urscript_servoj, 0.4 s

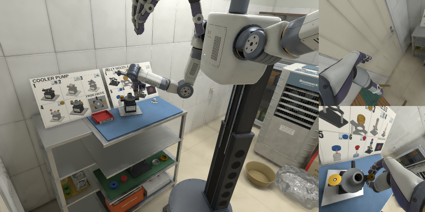R joints 9 -1 13 101 -42 -112 87, 413 -397 140, 0 0 -100, -43 -90 0, 20, tips 16 31 123, 23 65 125, 6 66 125, -10 40 64, -21 39 58. L joints 11 115 19 108 109 -75 25, 445 402 645, 0 0 -100, -100 0 0, 96, tips 15 12 123, 21 -106 124, 4 -106 125, -13 -107 122, -28 -104 102. Torso joints 901. Camera 548 763 676, -22 -86 -47, -97 22 6
servoj([0.1587, -0.0131, 0.2300, 1.7551, -0.7393, -1.9609, 1.5197]) # right
rq_move(203) # right
set_thumb([0.016, 0.031, 0.123]) # right
set_index([0.023, 0.065, 0.125]) # right
set_middle([0.006, 0.066, 0.125]) # right
set_ring([-0.010, 0.040, 0.064]) # right
set_little([-0.021, 0.039, 0.058]) # right
servoj([0.1931, 2.0019, 0.3249, 1.8922, 1.8958, -1.3031, 0.4434]) # left
rq_move(0) # left
set_thumb([0.015, 0.012, 0.123]) # left
set_index([0.021, -0.106, 0.124]) # left
set_middle([0.004, -0.106, 0.125]) # left
set_ring([-0.013, -0.107, 0.122]) # left
set_little([-0.028, -0.104, 0.102]) # left
set_torso([0.901])

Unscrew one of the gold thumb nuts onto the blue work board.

servoj([-0.1105, 0.2265, 0.0990, 1.9981, -0.3585, -1.6461, 1.1121]) # right
rq_move(247) # right
set_thumb([0.017, 0.048, 0.118]) # right
set_index([0.022, 0.057, 0.123]) # right
set_middle([0.006, 0.057, 0.122]) # right
set_ring([-0.010, 0.040, 0.060]) # right
set_little([-0.020, 0.039, 0.055]) # right
servoj([0.1913, 2.0055, 0.3274, 1.8936, 1.8977, -1.3020, 0.4462]) # left
